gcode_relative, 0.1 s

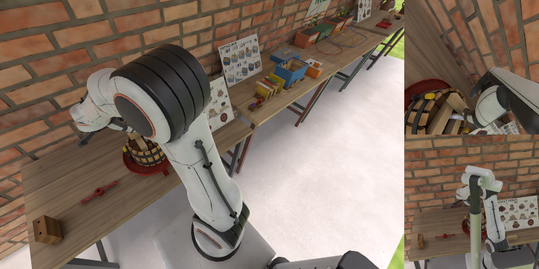R 635 38 263, -1 -49 -87, 100 -1 0, 19, tips 22 38 176, 22 95 178, 9 61 102, -14 58 94, -30 56 85. Base. Camera 2 110 862, 50 -39 -77, -62 -79 0

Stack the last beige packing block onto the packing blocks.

G91 G1 X-2.9 Y-1.8 Z3.9 A0.6 B0.5 C-0.5 S28.7
M100 (thumb) -0.4 -5.0 0.0
M100 (index) -0.4 5.3 0.1
